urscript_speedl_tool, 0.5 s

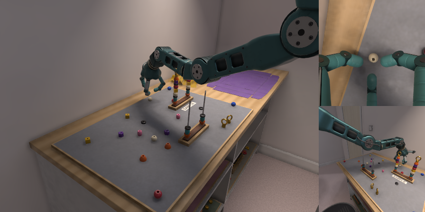R -38 450 1071, -5 98 18, 69 16 -71, 34, tips 0 -25 136, 22 13 137, -22 13 136. Base. Camera 510, 1 44 90, 100 -2 0

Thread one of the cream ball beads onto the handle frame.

speedl(in_tool([-0.001, 0.001, 0.010, 0.00, 0.00, 0.00]), a=5)
rq_move(196)
set_thumb([0.000, 0.000, 0.000])
set_index([0.000, 0.000, 0.000])
set_middle([0.000, 0.000, 0.000])
set_base([0.000, 0.000, 0.000])
